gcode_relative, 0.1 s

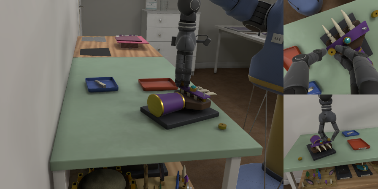R 717 -26 923, 0 0 -100, 65 76 -1, 24, tips 0 -24 177, 15 22 179, -15 23 178. Camera 1366 749 1225, -49 -80 -34, -86 51 3

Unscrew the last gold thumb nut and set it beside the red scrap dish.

G91 G1 X-0.1 Y0.2 Z-0.6 A-0.2 B-0.2 C-10.2 S24.1
